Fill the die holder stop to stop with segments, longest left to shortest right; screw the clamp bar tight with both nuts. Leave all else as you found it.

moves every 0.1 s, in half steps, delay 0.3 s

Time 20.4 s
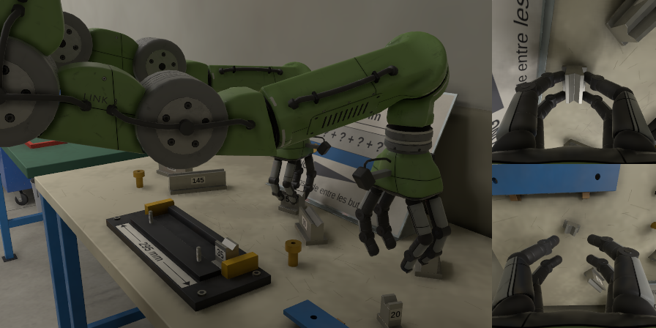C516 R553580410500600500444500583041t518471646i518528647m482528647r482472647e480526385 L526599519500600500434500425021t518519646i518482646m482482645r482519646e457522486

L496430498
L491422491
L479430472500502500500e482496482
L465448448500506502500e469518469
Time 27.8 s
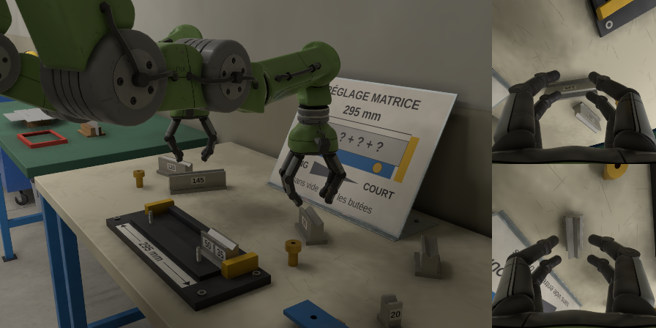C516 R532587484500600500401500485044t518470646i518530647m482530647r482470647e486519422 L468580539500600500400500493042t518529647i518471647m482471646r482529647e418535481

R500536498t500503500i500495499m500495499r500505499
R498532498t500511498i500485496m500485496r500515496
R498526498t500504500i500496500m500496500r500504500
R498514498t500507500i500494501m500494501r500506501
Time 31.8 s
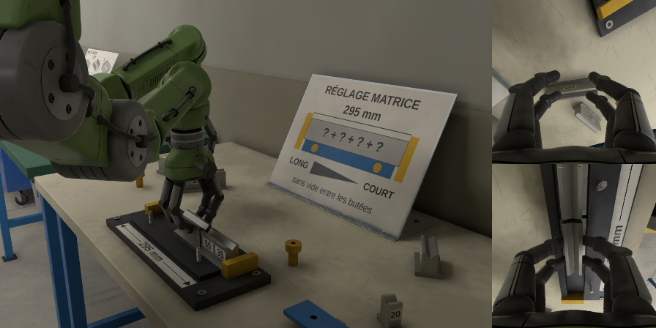C516 R474594469502600501417502444020t518482645i518517645m482517645r482482645e457534393 L468580539500600500400500493042t518529647i518471647m482471646r482529647e418536482

R503496490
R501496494
hold
hold
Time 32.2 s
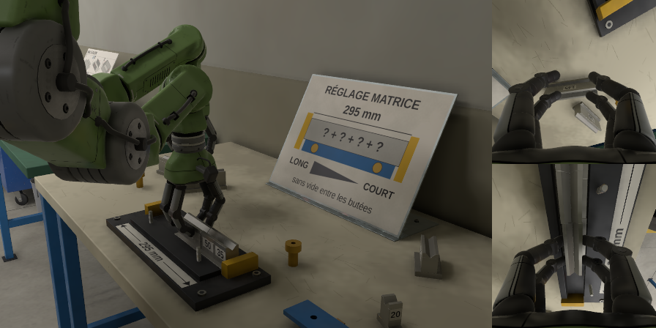C516 R475595468502600501417502444020t518481645i518517645m482517645r482482645e457535392 L467580539500600500400500493042t518529647i518471647m482471646r482529647e418536482

R501500494t500516493i500478490m500477490r500524489 L493498513500492500500t500501500i500499500m500499500r500501500
Rt500505498i500492497m500492497r500509497 L485498533500480500500
R501498494t500499500i500501500m500501500r500499500 L476498556500468500500
R501494494t500499500i500501500m500501500r500499500 L470500575500460500500
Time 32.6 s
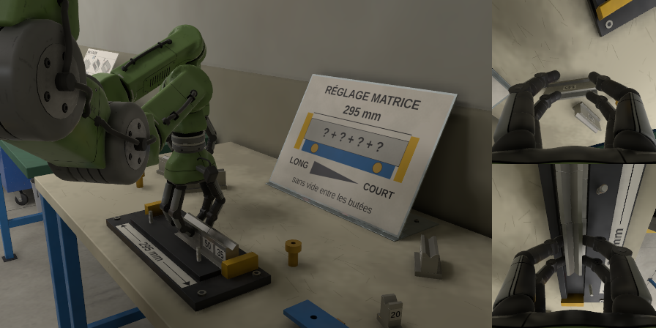C516 R475595468502600501417502444020t518481645i518517645m482517645r482482645e457535392 L467580539500600500400500492042t518529647i518471647m482471646r482529647e418536482

R500480496t500499500i500501500m500501500r500499500 L464500593502450500500
R500462496i500499500m500499500r500501500 L459500602502444500500
R505446492t500497500i500502500m500502500r500498500 L459498602502444500500
R514440483t500494500i500507500m500507500r500493500 L460500596502448500500
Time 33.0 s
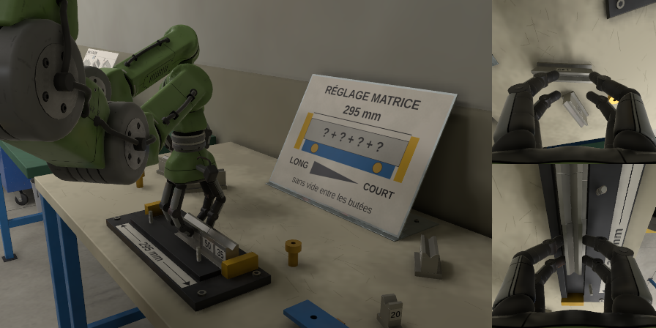C516 R475594468502600502417502444024t518479646i518519645m482520645r482479646e457535392 L462581553500600499406500467044t518530647i518470647m482470647r482529647e420534489

R540452468t500493501i500508501m500508501 L467510581504462500500
R565472451i500507501m500507501r500494501 L473520566504476498500
R581488438 L481524544504488498500
R587496435498500502500t500499500 L487520527
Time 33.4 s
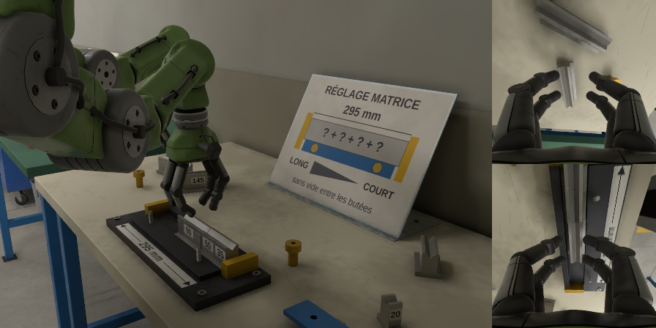C516 R478583466502600502417503444032t518475646i518523645m482523645r482476646e457531391 L454582575500600499425499434044t518530647i518470647m482470647r482529647e421528504

R591500433t500499500r500499500 L495512512502498500500
R592500431i500501500
R589498433498500500500
R589498435m500501500
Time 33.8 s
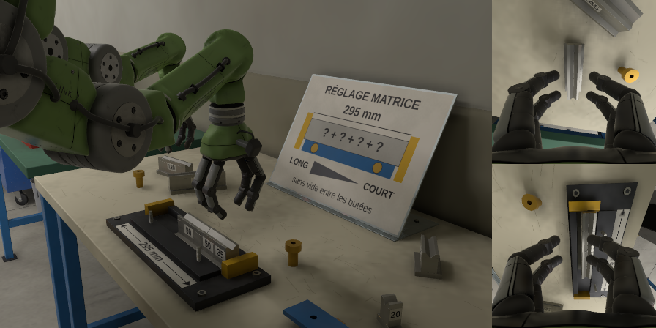C516 R495580454501600502417502444040t518472646i518528646m482528646r482472647e458529386 L450587584500600500431500428044t518530647i518470647m482470647r482529647e420525512

R583498440
R572500447498500500500
R553500459
R533500473
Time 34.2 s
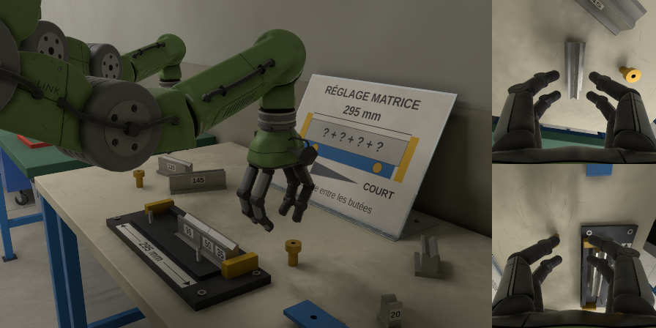C516 R514580441500600502417501444041t518471646i518529646m482529646r482471647e461527384 L450587584500600500431500427044t518530647i518470647m482470647r482529647e420525513

R516500486
hold
Re507528507
hold
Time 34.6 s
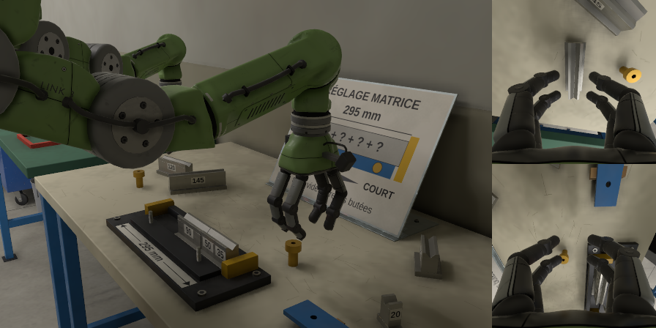C516 R524580434499600501417500444041t518471646i518529646m482529646r482471647e464526385 L450587584500600500431500427044t518530647i518470647m482470647r482529647e420525512

hold
L500516498t500497500i500504500m500503500r500497500
L500534496t500496499i500505499m500504499r500495499
L500540496t500491498i500512497m500512498r500487497
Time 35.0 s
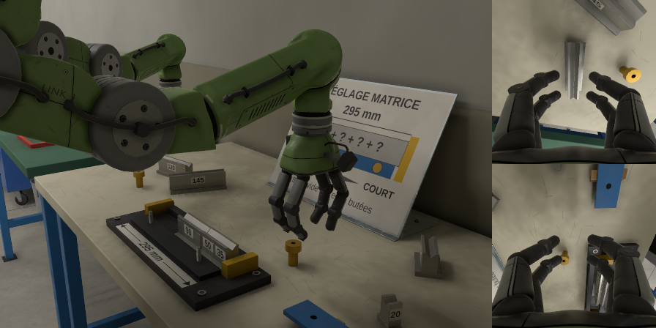C516 R525580434500600501417500444041t518471646i518529646m482529646r482471647e465527385 L450587584500600500431500427044t518530647i518470647m482470647r482529647e420525512

L500536496502502500500t500496500i500504500m500504500r500496500
L498532498t500493501i500507501m500507501r500494501
L500526496t500492501i500502501m500502501r500498501
L500512498t500496500i500504500m500504500r500495500
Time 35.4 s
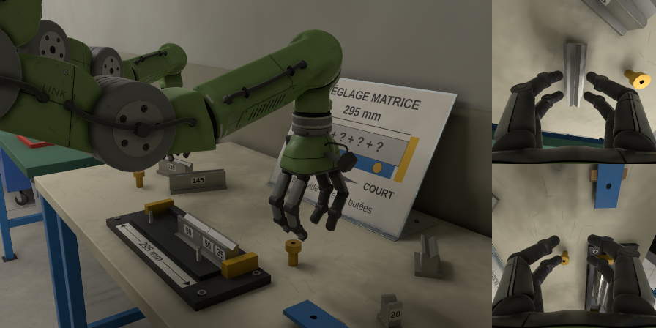C516 R525580434500600501417500444041t518471646i518529646m482529646r482471647e465527385 L450594584500600500431500428030t518524646i518478645m482477645r482522645e421527513

L500502498t500501500i500501500m500505500r500500499
Lt500493497i500508497m500508497r500492497
Lt500483493i500521491m500520492r500479491
L500494498t500474488i500532484m500530484r500467484
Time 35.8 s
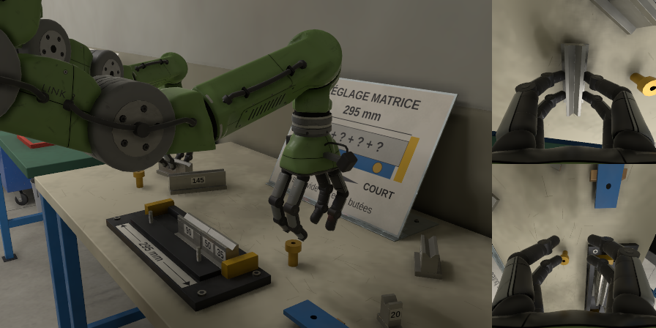C516 R524580434500600501417500444041t518471646i518529646m482529646r482471647e465527385 L450599584500600500431500428024t518520647i518480647m482480647r482520647e421528513

L500472498t500474488i500533483m500533483r500465482
L500446498
L502418498i500534482r500467483
R499498492500500500500 L505400486
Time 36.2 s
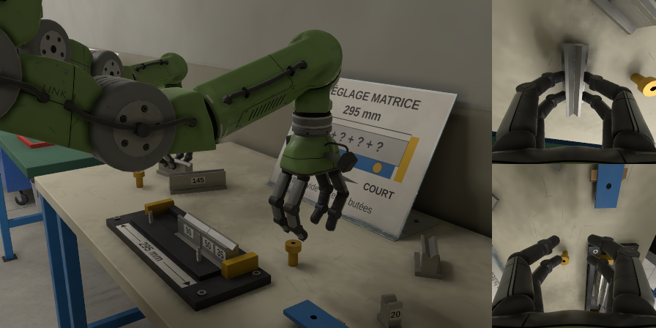C516 R525580434500600501417500444041t518471646i518529646m482529646r482471647e465527385 L450599584500600500431500428020t518518646i518482646m482482646r482518646e421529512

L518414460500502500500i500534483r500468484
L533442431500504500500
L544470410500506500500
L550480403500508500500t501477489i500533483m500532483r500469484
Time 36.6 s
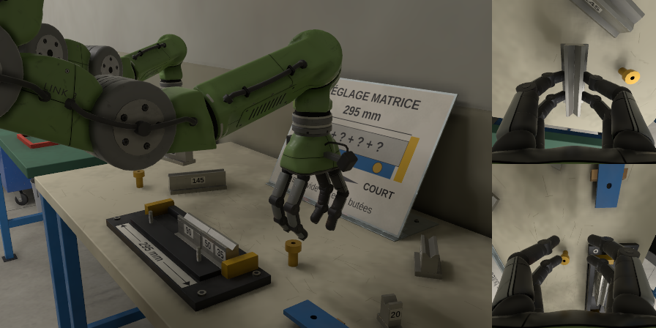C516 R525580434500600500417500444041t518471646i518529646m482529646r482471647e465527385 L451585582500600500431500428019t518517646i518482646m482482646r482517646e420526511

L551488401500508500500
L551488399500506500500
L551488399500506500500i500532484m500531484r500470485
L551488399498508498500
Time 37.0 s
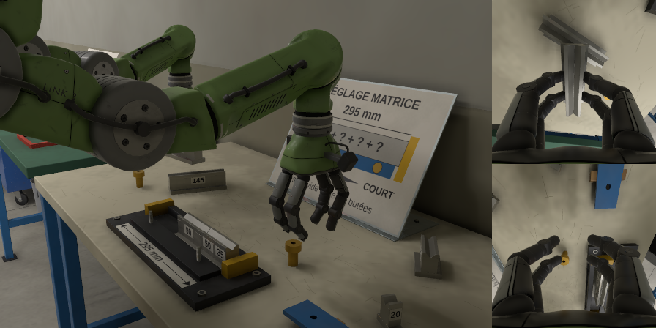C516 R525580434500600500417500444041t518471646i518529646m482529646r482471647e465527385 L460581563500600501427500432019t518517646i518482646m482482646r482518646e421528499

L551490399498508498500
L551488401500506500500
L551488401500506500500
L551488399498508498500
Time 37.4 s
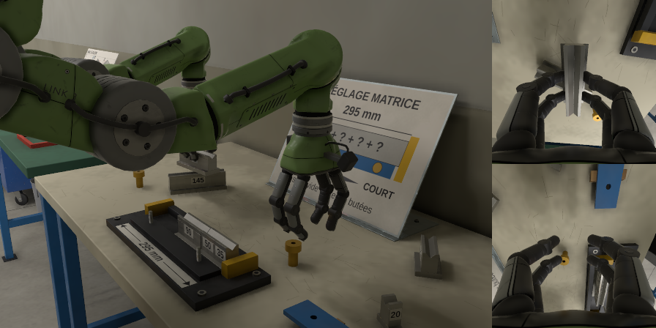C516 R525580434500600500417500444041t518471646i518529646m482529646r482471647e465527385 L471581542500600500424500435019t519517646i518482646m482482646r482518646e421530486

L551490399498508498500
L551490399500506500500
L548488402500506500500
L546488410498506498500
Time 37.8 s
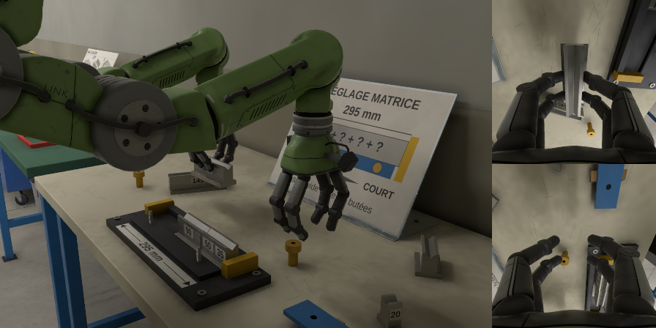C516 R525580434500600500417500444041t518471646i518529646m482529646r482471647e465527386 L482581522500600500420500439019t519517646i518482646m482482646r482518646e421531476

L535488431498506498500
L523490452
L508490477t500478490
hold
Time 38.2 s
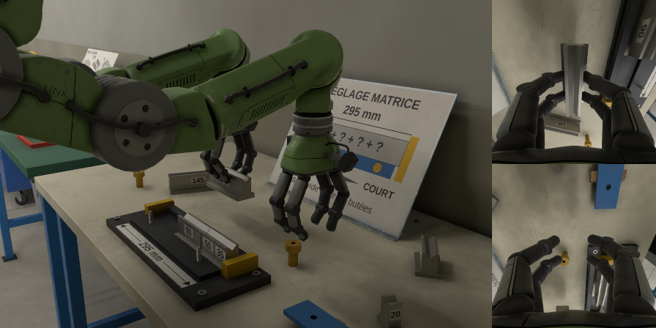C516 R525580434500600500417500444041t518471646i518529646m482529646r482471647e465527386 L492582502500600500418500443019t519517646i518482646m482482646r482518646e422529470

hold
hold
hold
hold
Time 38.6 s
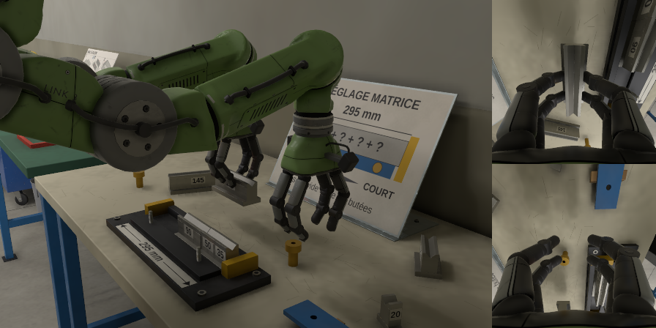C516 R525580434500600500417500444041t518471646i518529646m482529646r482471647e465527386 L494582498500600500417500444020t518517646i518482646m482482646r482518646e423529468

L500490498 B496502500
B486506500
B471512500
B458517500
B450521500
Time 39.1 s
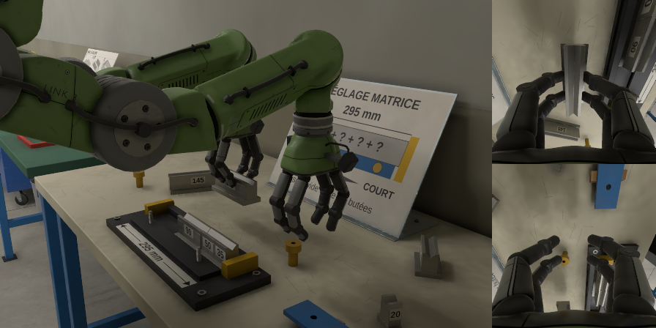C516 R525580434500600500417500444041t518471646i518529646m482529646r482471647e464527385 L494582498500600500417500444020t518517646i518482646m482482646r482518646e422529468

B449522500
B454520500
B464515500
B478509500
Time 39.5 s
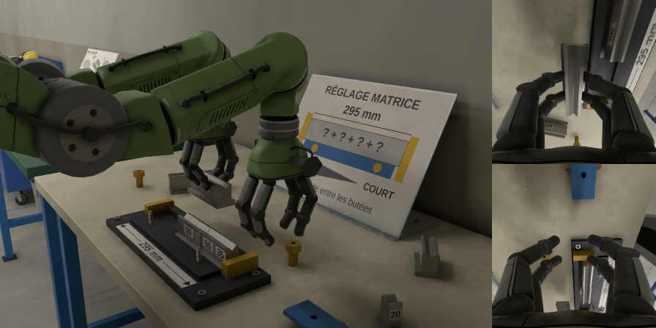C516 R512580431499600500417500444041t518471646i518529646m482529646r482471647e447527381 L481582495499600500417499444020t518517646i518482646m482482646r482518646e405529465

hold
hold
Li501531484m501531484r501471486
Li501531484m501531484r501471486
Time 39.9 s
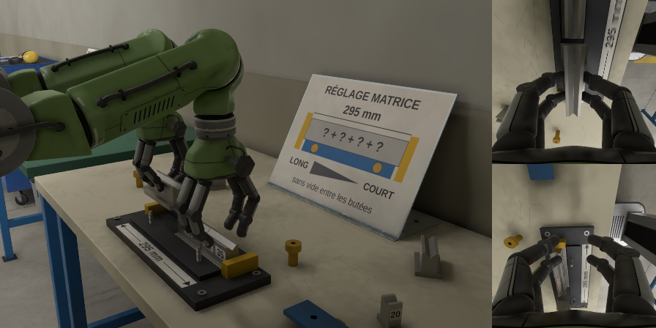C516 R489579427501600500417501444041t518471646i518529646m482529646r482471647e431527379 L458581491500600500417500444020t518517646i518482646m482482646r482518646e389529462

Li501531484m501531484r501471486
Li501531484m501531484r501471486
hold
hold
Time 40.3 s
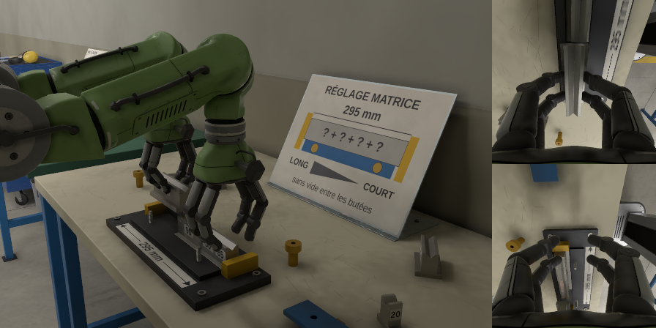C516 R492581427499600500417500444041t518471646i518529646m482529646r482471647e431527379 L461582492499600500417499444020t518517646i518482646m482482646r482518646e389529462

hold
hold
hold
hold
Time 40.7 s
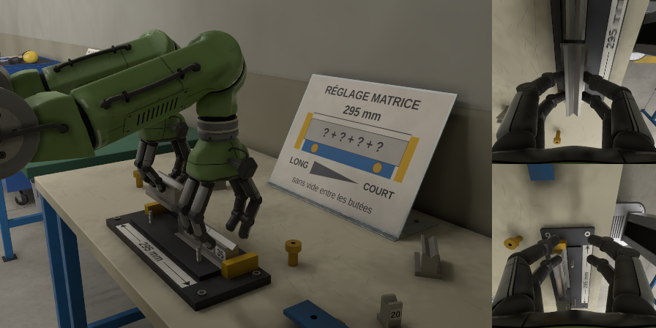C516 R490580427500600500417500444041t518471646i518529646m482529646r482471647e431527379 L459581491500600500417500444020t518517646i518482646m482482646r482518646e389529462

hold
hold
hold
L498508498
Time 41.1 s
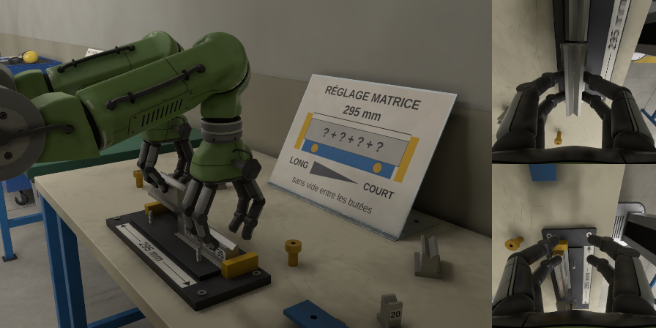C516 R491580427500600500417500444041t518471646i518529646m482529646r482471647e431527379 L460582491500600500417500444020t518517646i518482646m482482646r482518646e389529462

L498524498500502500500
L498526496
L501514492
L501510492
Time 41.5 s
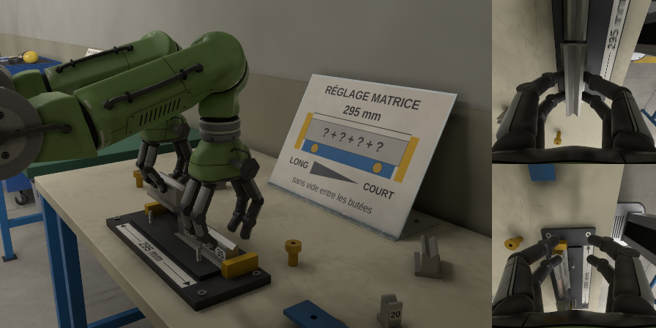C516 R491580427500600500417500444041t518471646i518529646m482529646r482471647e431527379 L460582491500600500417500444020t518517646i518482646m482482646r482518646e389529462

L499512494
L498514498t499478490i501531484m501531484r501471486
L498514500i501531484m501531484r501471486
L498512500i501531484m501531484r501471486
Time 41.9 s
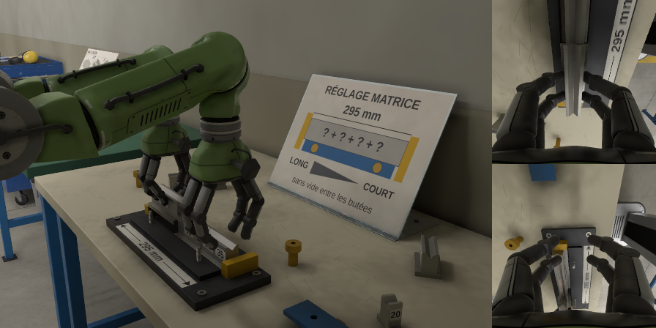C516 R491580427500600500417500444041t518471646i518529646m482529646r482471647e431527379 L460589490500600500417500444020t518517646i518482646m482482646r482518646e389532461

L496512500t500478490i501531484m501531484r501471486
hold
hold
L498494498
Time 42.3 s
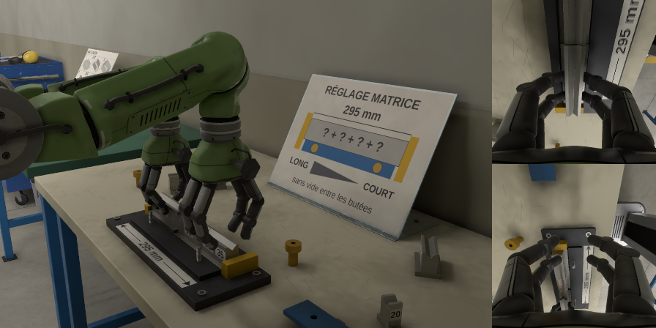C516 R491580427500600500417500444041t518471646i518529646m482529646r482471647e431527379 L460594490499600500417499444020t518517646i518482646m482482646r482518646e389534461

hold
R500498496t500497500i500503500m500503500r500497500 L498500498t500483493i501524489m501524489r501477490
R514500483t500491500i500509500m500509500r500491500 Lt500494498i500509497m500509497r500492497
R532500467t500489500i500511500m500511500r500489500e514512501 L498498498t500501500i500499500m500499500r500501500e502498500
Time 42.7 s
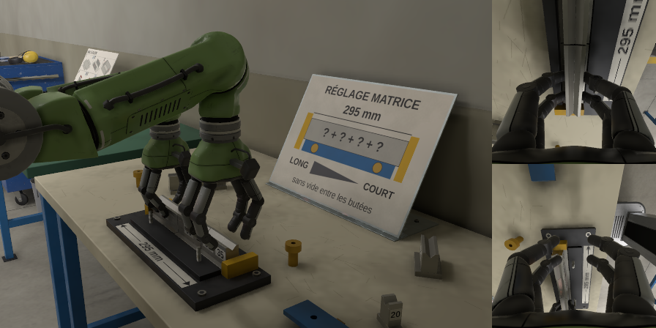C516 R491580427500600500417500444041t518471646i518529646m482529646r482471647e431527379 L460595491500600500417500444020t518518646i518482646m482482646r482518646e388534461

R551500451t500492500e512510501 L498498498t500501500i500499500m500499500r500501500e504502500
R569500437 L498494498t500501500i500498500m500498500r500501500
R576500427 L498476498t500502500i500498500m500498500r500502500
R581500420 L496456500
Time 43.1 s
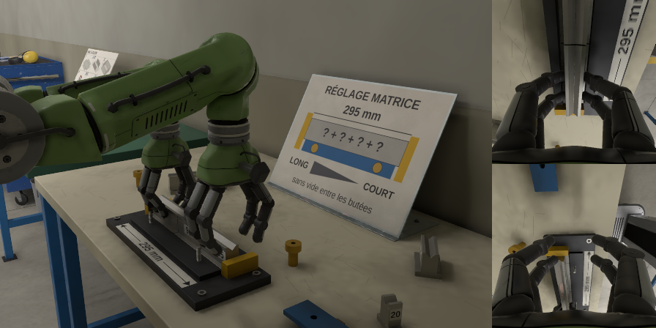C516 R495580422500600501417500444059t518462646i518537646m482537646r482463647e432528379 L460595491500600500417500444023t518519647i518480646m482480646r482520646e389534461

R581498420498498498500 L491442509500504502500t500508500i500493500m500493500r500508500
R581498420 L483438524500510502500t501508500i500493500m500493500
R581500422 L468456553500522500500
R578502426 L452478579500534500500m500497500
